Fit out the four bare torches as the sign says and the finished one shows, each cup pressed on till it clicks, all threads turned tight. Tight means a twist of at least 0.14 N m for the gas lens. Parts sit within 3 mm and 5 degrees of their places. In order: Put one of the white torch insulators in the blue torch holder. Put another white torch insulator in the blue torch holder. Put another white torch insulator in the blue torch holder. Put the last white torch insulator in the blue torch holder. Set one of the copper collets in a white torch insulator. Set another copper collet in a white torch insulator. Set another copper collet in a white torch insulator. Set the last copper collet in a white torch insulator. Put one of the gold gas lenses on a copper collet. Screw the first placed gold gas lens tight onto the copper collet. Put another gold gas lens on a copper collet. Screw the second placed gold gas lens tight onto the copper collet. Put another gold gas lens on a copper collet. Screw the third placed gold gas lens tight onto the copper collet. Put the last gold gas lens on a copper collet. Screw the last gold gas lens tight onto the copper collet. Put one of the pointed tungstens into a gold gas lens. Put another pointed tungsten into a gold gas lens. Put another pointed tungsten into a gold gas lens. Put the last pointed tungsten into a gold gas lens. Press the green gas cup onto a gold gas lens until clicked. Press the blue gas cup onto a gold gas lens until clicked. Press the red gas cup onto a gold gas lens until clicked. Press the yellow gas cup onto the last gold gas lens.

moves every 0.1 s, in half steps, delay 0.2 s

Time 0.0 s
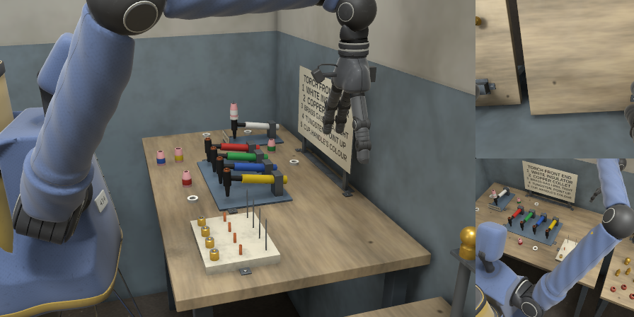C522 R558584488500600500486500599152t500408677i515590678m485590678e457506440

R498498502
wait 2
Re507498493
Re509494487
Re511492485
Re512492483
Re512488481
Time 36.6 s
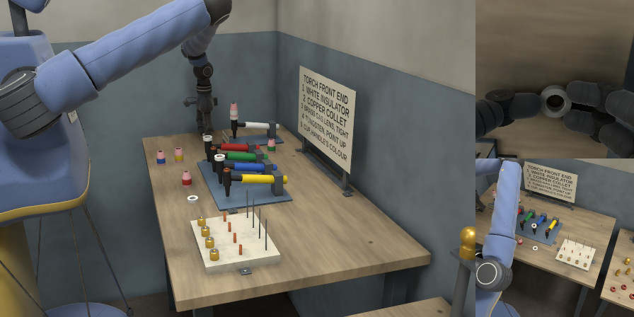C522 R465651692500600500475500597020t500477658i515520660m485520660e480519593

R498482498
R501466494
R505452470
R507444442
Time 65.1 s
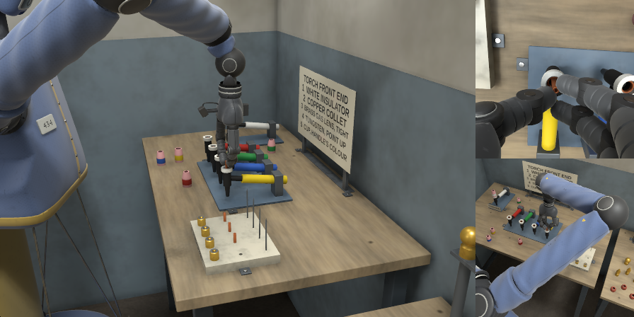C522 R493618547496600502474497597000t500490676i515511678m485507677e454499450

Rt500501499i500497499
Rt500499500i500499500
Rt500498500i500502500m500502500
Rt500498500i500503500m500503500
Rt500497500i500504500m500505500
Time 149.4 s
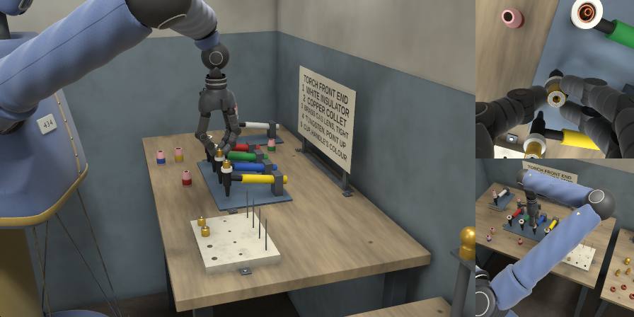C522 R484617568500600500578500563014t500480677i515516677m485517678e464505465

R502498500500402500500t500495500m500505501e490484501
R500498502500402500500i500503500
R500496502500402500500i500502500e492482503
R500498502500402500500
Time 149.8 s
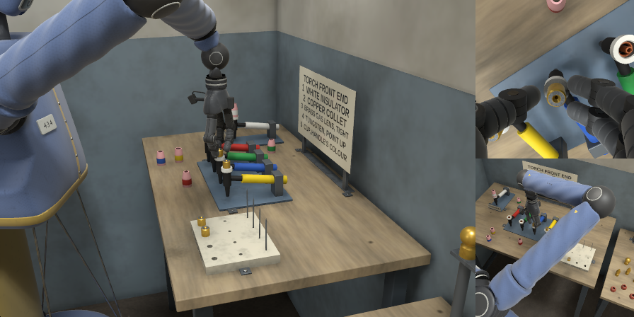C522 R484618568500600500527500596028t500473676i515523678m485525678e463502465

R500498502500402500500e490482505
R500498502500402500500
R500496502500402500500e489482507
R500498504500404500500
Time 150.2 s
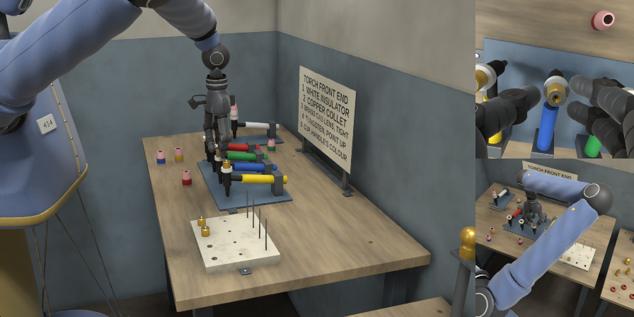C522 R485618568500600500448500585028t500474677i515524678m485524678e460497467

R500498504500408500500
R500498504500410500500
R500498504500408500500
R498498504500404500500
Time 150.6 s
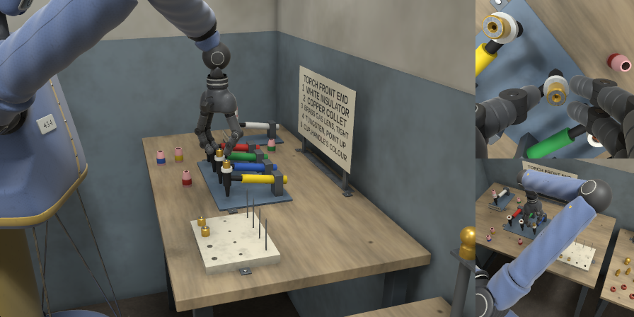C522 R485618568500600500405500532028t500474677i515524678m485524678e458493469

R498496504500402500500
R498496504500402500500
R498498504500402500500e489480511
R496498504500402500500
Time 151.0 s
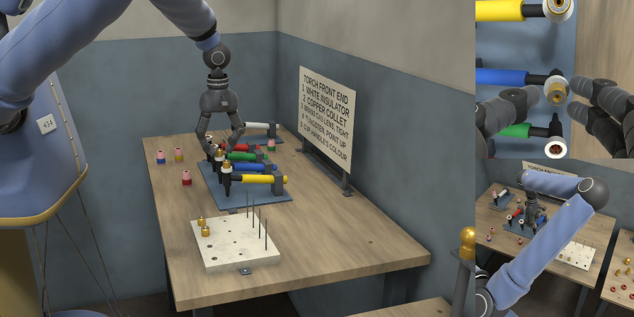C522 R485617569500600500408500462028t500474677i515524678m485524678e456490471

R496496504500402500500e485478513
R496498502500404500500
R496498504500404500500e487478513
R498498502500402500500
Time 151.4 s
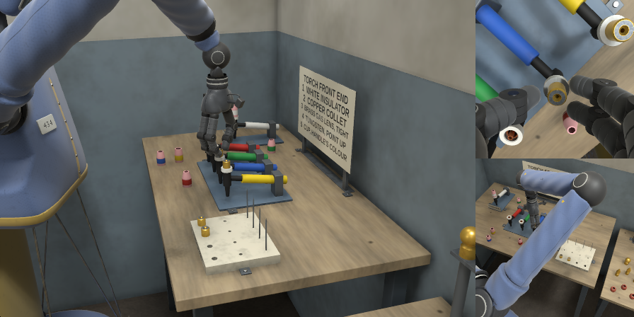C522 R485618569500600500448500414028t500474677i515524678m485524678e454486473

R496498502500402500500e485478513
R496498502502402502500t500505500i500495500m500494500
R496496502500402502500e483478513
R498498502500402500500t500505500i500495500m500494500
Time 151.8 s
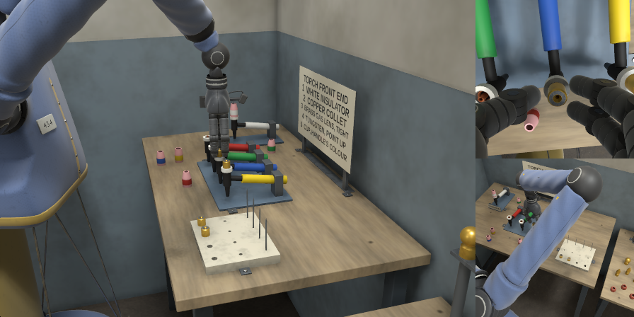C522 R484618569500600500527500404027t500474677i515524678m485524678e450480477

R498496502500402500500t500505500i500495500m500494500e483476517
R498496500500404500500t500505500i500495500m500494500
R496498500502404500500t500505500i500495500m500494500
R496498500502402500500t500502500i500495500m500499499e483480515
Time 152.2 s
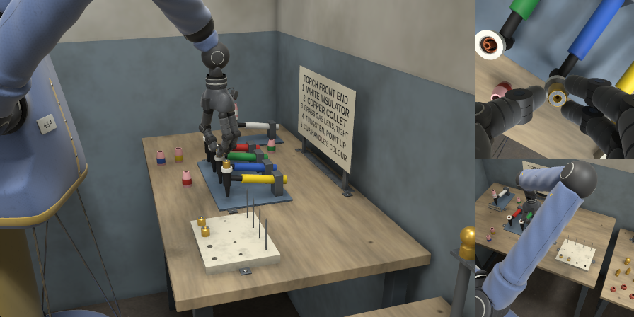C522 R484617569500600499579500438015t500480677i515518678m485517679e446476480

R498498500500420500500t500499500i500495500
R498498502500458500500t500504499i500498499m500497499
R498498502500488500500t500510496i500494497m500492498
Rt500515494i500491496m500488496
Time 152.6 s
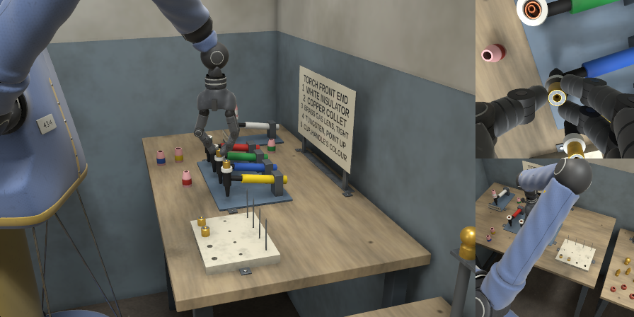C522 R484618568500600500600500496011t500481677i515515679m485515678e442471484

Rt500515494i500490496m500488496
R498498504500520500500t500515494i500490496
R500498504500556500500
R500498504500586500500e519522484
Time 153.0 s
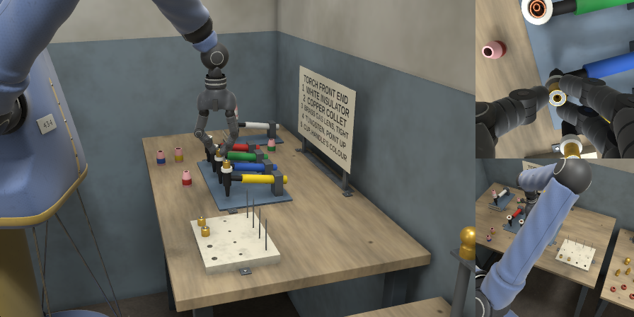C522 R484618568500600500600500496007t500484676i515513678m485513678e442471484

R500498504500598500500
R500498504498598500500
R500498504498598500500
R500496504500598498500e519526484
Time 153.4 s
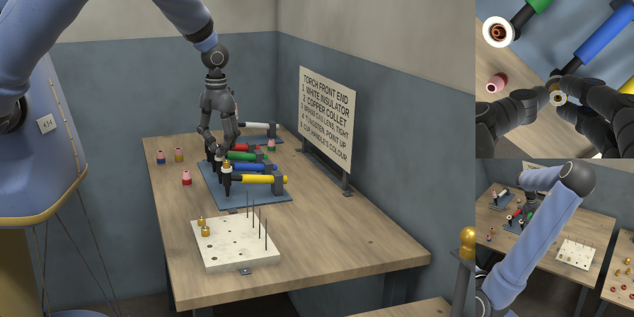C522 R484618569500600500573500432007t500484676i515513678m485513678e447476480

R500498502500598498500
R500498502500598500500e517526485
R500498502500598500500
R500498502498598500500
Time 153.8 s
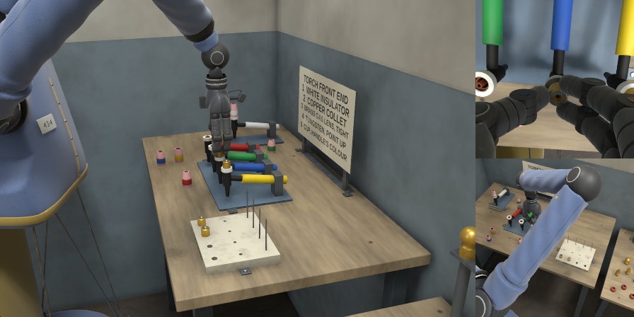C522 R484618569500600500519500402007t500484676i515513678m485513678e450480477

R500498500498598500500e519526486
R500498500500598500500
R498498500500598498500
R498498500498598500500e515524487
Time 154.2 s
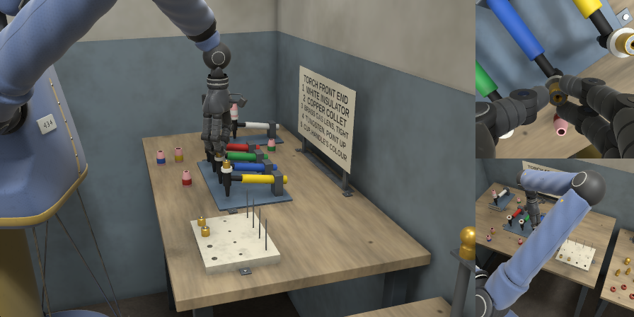C522 R485618569499600500441500419007t500484676i515513678m485513678e454486473

R498498500498598500500
R498498502498598500500
R498498500500598500500e513524487
R496498500500598500500
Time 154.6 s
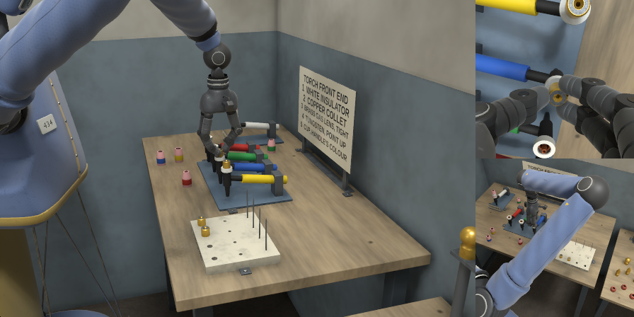C522 R485618569500600500405500470007t500484676i515513678m485513678e456490471

R496498502498596500500
R496498502498596500500e513524491
R496498502498598498500
R496498502500598498500e513524489
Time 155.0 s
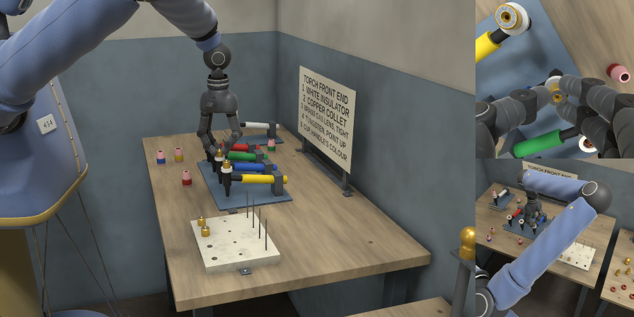C522 R485618568500600500413500549007t500484676i515513678m485513678e460496468

R496498502500598500500
R496498502500598500500e513524491
R496498504500598500500
R494498503500598500500e510522495
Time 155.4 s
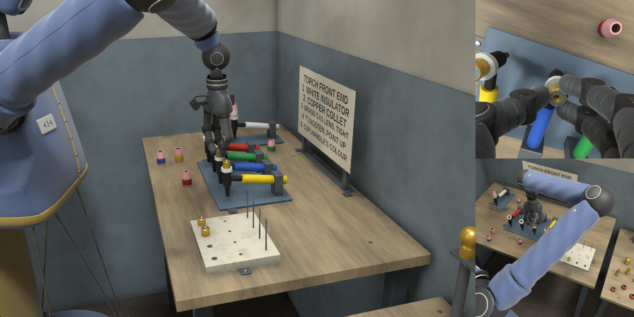C522 R485618568500600500467500594007t500484676i515513678m485513678e462501465

R496498504500598500500
R496498504498598500500e510520497
R496498504500598500500
R496498506500598500500t500507497i500495498m500495498e510522495
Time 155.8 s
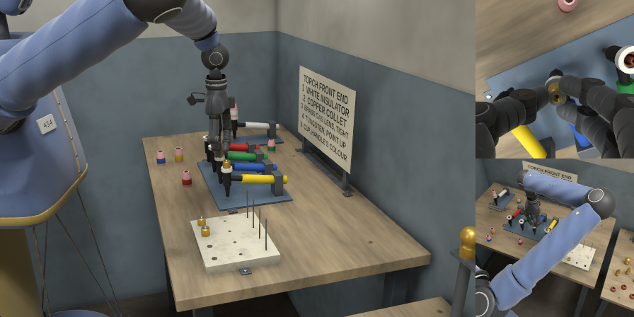C522 R484618568500600500530500595007t500484677i515513678m485513678e463504464

R496498506500598500500t500499500i500499500m500499500
R497498506500574500500t500498500i500502500m500501500
R498498504500502500500t500498500i500503500m500503500e500502498
R498498502500436500500t500497500i500504500m500504500e492486501
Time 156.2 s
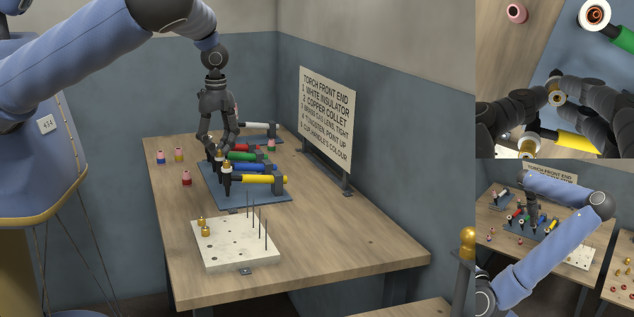C522 R484618568500600500587500549010t500482677i515514678m485514678e466509464

R498498502500408500500t500493500i500509500m500511500
R500498500500404500500t500491499i500509500m500512499
R500498500500404500500t500495499m500508499e492484501
R500498500500404500500t500499500m500503500
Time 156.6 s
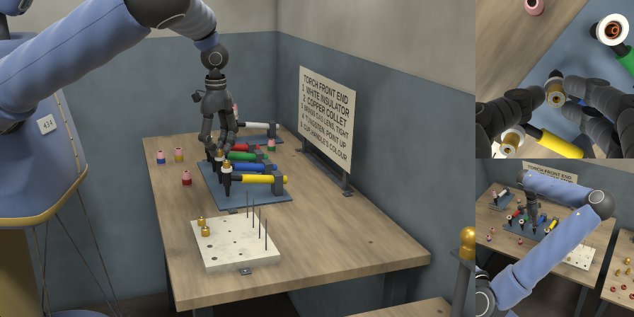C522 R484618568500600500547500588024t500475677i515521678m485522678e464506464

R500496502500404500500e492482505
R500498502500404500500
R500498502500404500500m500499500e492482505
R500498502500404500500
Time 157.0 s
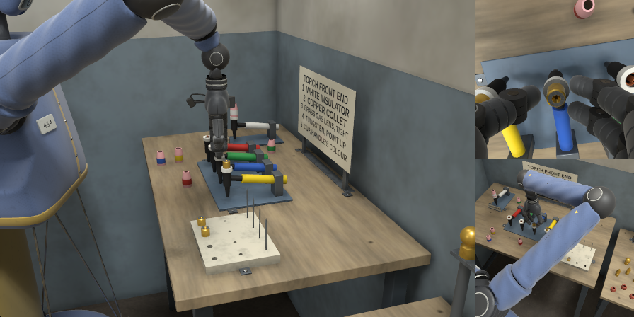C522 R485618568500600500478500597028t500474677i515524678m485525678e462501465

R500496504500404500500e489482507
R500498504500404500500
R500498504500404500500e489480509
R500498502500402500500
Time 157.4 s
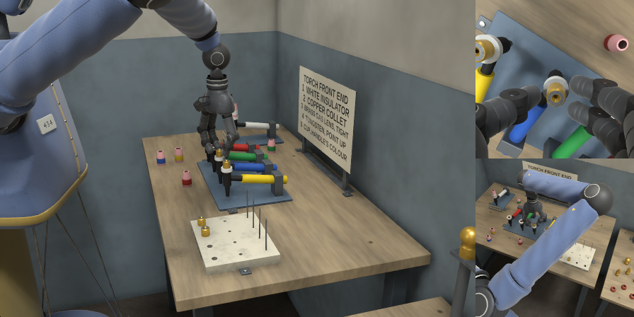C522 R485618568500600500425500566028t500474677i515524678m485525678e461498467

R500496504500400500500
R498496504500400500500e489480509
R498498504500400500500
R498498504500400500500e487478511
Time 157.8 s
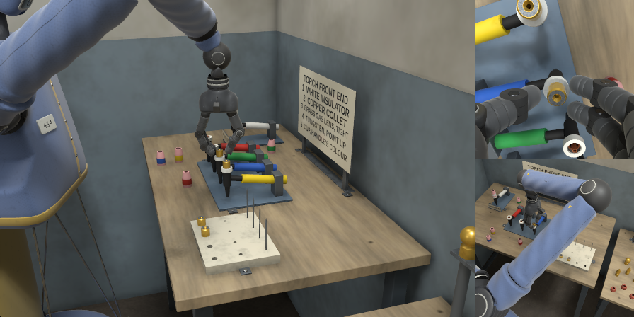C522 R485618568500600500400500499028t500474677i515524678m485525678e458494469

R498498504502400500500
R496498504500400500500e487478511
R496498504500400500500t500501500
R496496504500400500500t500505500i500496500m500495500e485476513
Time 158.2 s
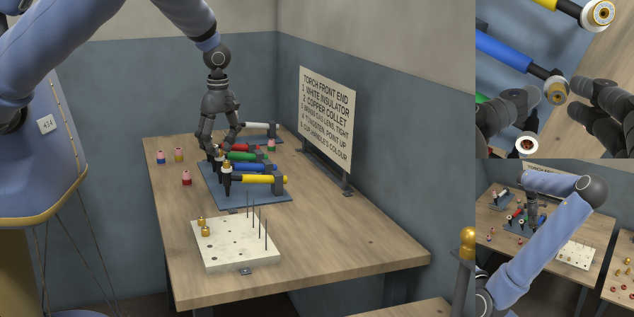C522 R485618569500600500434500425028t500474677i515524678m485525678e455487473

R496498502500400500500
R496498502500400500500t500505500i500496500m500495500e485476513
R496498502502400500500t500505500i500496500m500495500
R498496502502400500500t500505500i500496500m500495500e483478513
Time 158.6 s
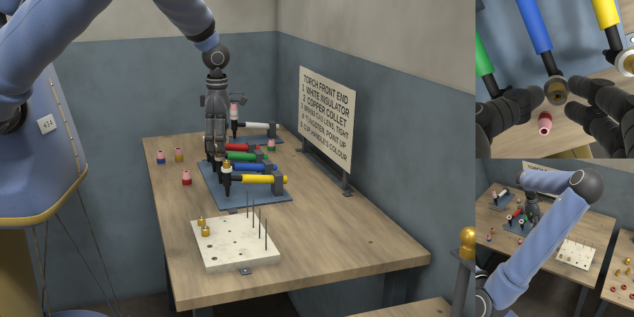C522 R484618569500600500502500400019t500479677i515521678m485520678e451482476

R496496502500400500500t500505500i500496500m500495500
R496498500500414500500t500500499i500496500m500495500
R498498502500452500500t500499499i500496500m500499500
Rt500502499i500499500m500499499
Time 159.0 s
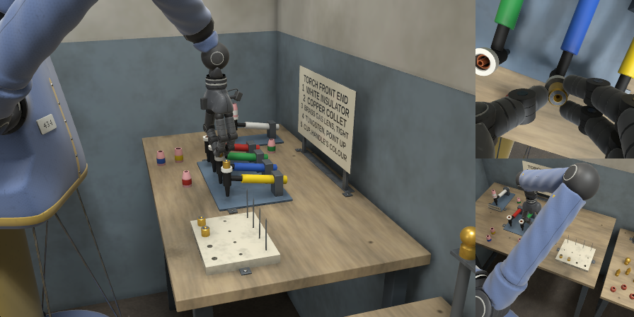C522 R484618569500600500566500425011t500483677i515517678m485516678e447477479

R500498502t500509497i500497498m500496498
Rt500514496i500493497m500491497
R498498502500516500500
R500498502500552500500t500513495i500493497m500491496e511512491
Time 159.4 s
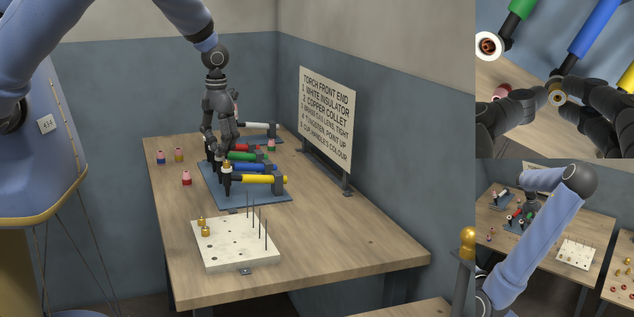C522 R484618569500600500571500430010t500483676i515516677m485515678e447477479

R502498502500584500500t500513495i500491497m500489496
R502498502498596500500t500512495i500493497m500491496
R502496502498598500500t500514494i500491497m500489496e517526485
R500498500498600498500i500492497
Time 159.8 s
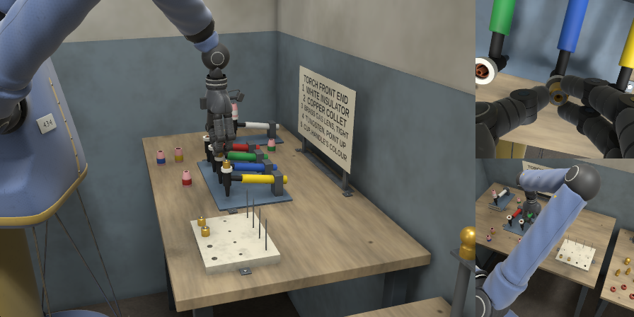C522 R484618569499600500527500404008t500484676i515515677m485514678e450480477

R500498500498600498500
R500498500500598500500e517526483
R500498500500598500500
R498496500498598500500
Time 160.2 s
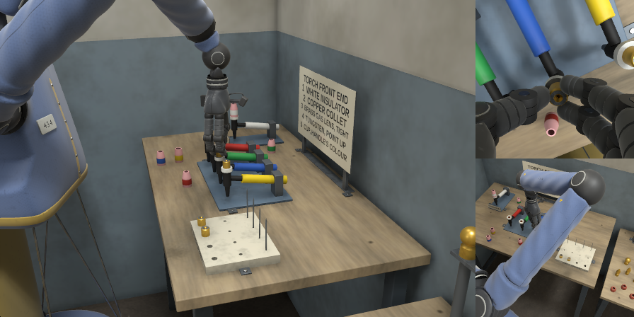C522 R485618569500600500464500407007t500484676i515514677m485514678e453484474

R498498500498598500500e517526487
R498498498498598500500
R496496500498598500500e513524487
R496498500500588500500
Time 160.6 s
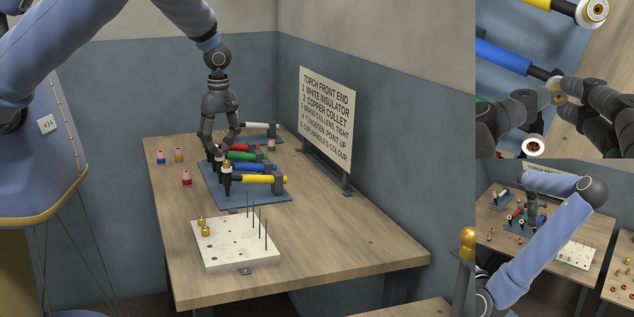C522 R485618569500600500408500462007t500484676i515514677m485513677e457490471

R496498500500554500500
hold
R494498501498502500500
hold
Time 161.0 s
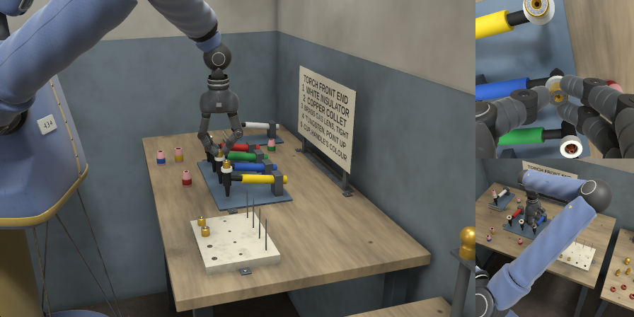C522 R486618568500600501400500503007t500484676i515514677m485513677e458494468

R496498502500504500500t500519491i500490496m500488495
R496498502500526500500t500529484i500482492m500480490
R496498502498548500500t500531482i500479491m500477489e508510499
R496496504498558500500t500532482i500479490
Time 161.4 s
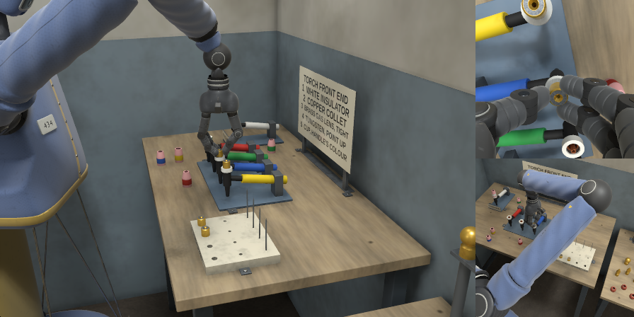C522 R486618568500600501400500507006t500485676i515514677m485513677e458494468

R494496503500560500500
R494496501500562500500e507516491
R496496502500562500500
R494496503500560500500
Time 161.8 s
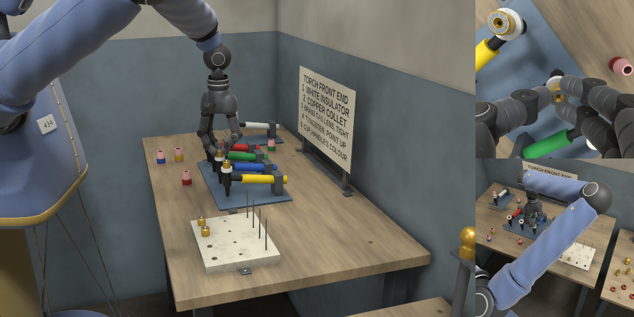C522 R486618568500600500412500548004t500486676i515514677m485511677e460496468

R494496503500560500500e508514495
R496496504500560500500
R496496504500560500500
R496496504500562500500
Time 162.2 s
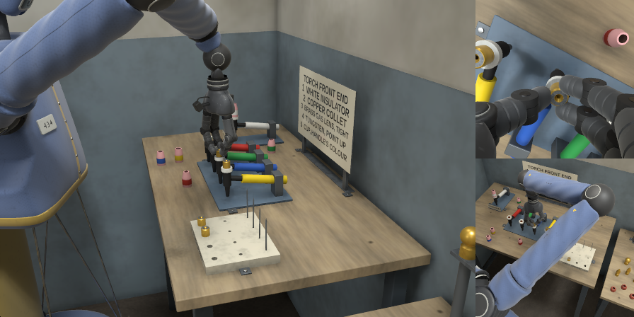C522 R485618568500600500446500584004t500486676i515513677m485512677e461500466

R498498502500492500500e500502498
hold
hold
R498498504
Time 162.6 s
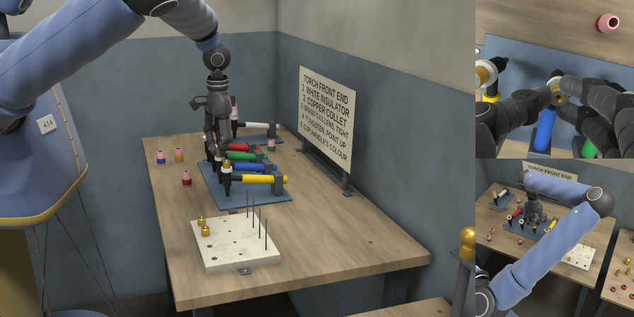C522 R485618567500600501453499588004t500486675i515514677m485512677e462501465

hold
R498498504500502500500
R498498504500512500500
R498498504498522500500
R498498504498518500500
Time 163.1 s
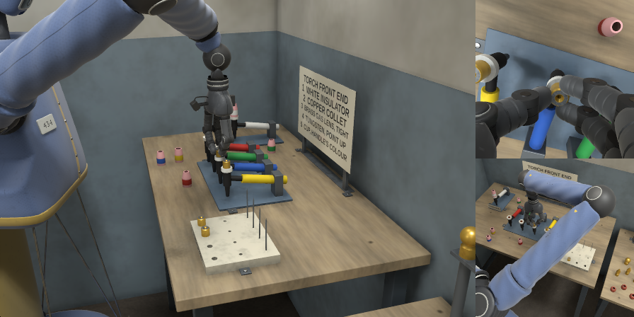C522 R485618567500600501453499588004t500486675i515514677m485512677e462500465

hold
hold
Rt500524487i500483492m500481491
Rt500510496i500493497m500493497
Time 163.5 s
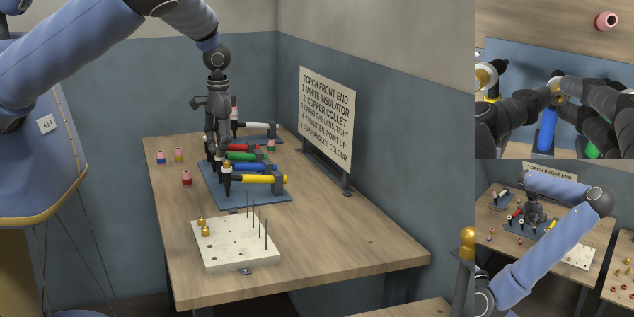C522 R485618567500600500462500593004t500486675i515514677m485513677e462501465

Rt500499500i500501500m500501500
Rt500498500i500502500m500502500
Rt500497500i500503500m500503500
Rt500497500i500504500m500503500
Rt500491500i500510501m500510500
Ri500511501m500511500
Ri500510501m500508501
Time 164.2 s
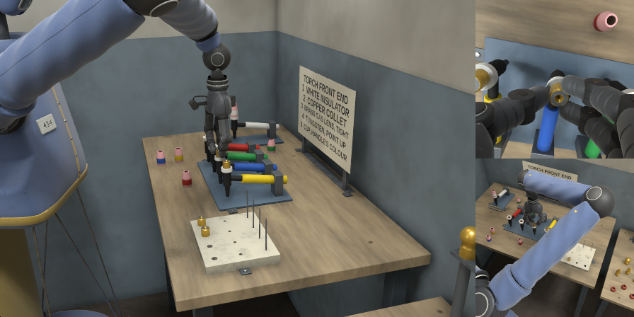C522 R485618567500600500463500593012t500482676i515517677m485516677e462501465

Ri500502501m500503501
R498496502t500499501
R498482502i500497500m500499500
R498464502
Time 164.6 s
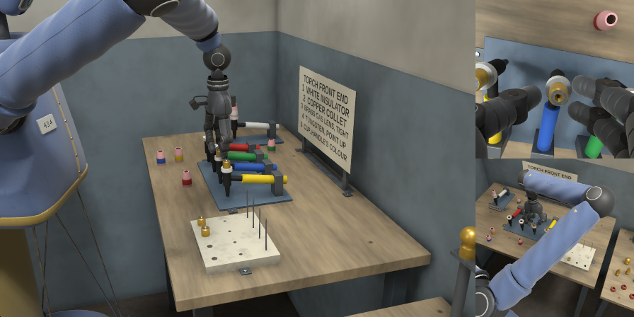C522 R485618567500600500463500593030t500475676i515527678m485526678e462501465

R497454492500498500500e479476484
R496454478500494500500e464456479
R495464445500478500500e447446457
R493478415500458500500e444462431
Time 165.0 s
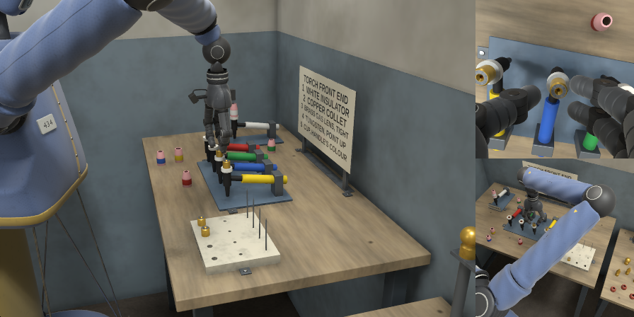C522 R485612567500600500462500593029t500474677i515525678m485525678e460498464

R491496395500446500500e449488411
R491508389500442500500e454504408
R491514391498440500500e456510410
R491518395498440500500e455514414
